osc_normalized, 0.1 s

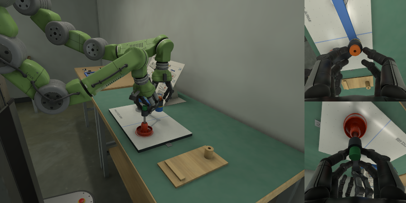R 531 -95 132, 28 25 -93, -66 75 0, 19, tips 19 -17 147, 18 18 147, -18 15 146, -18 -14 146. L 612 -39 147, 0 0 -100, 100 -3 0, 34, tips 18 25 146, 18 -25 147, -18 -25 147, -18 25 147. Base. Camera 311 -795 461, 30 88 -38, 95 -31 2

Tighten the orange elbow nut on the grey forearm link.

[0.000, 0.000, 0.000, 0.000, 0.000, 0.000, 0.93, 0.000, 0.000, 0.000, 0.000, 0.000, 0.000, 0.000, 0.000, 0.000, 0.000, 0.000, 0.000, 0.030, 0.009, 0.002, 0.001, 0.002, 0.353, 0.46, 0.000, 0.000, 0.000, 0.000, 0.000, 0.000, 0.000, 0.000, 0.000, 0.000, 0.000, 0.000, 0.000, 0.000, 0.000]
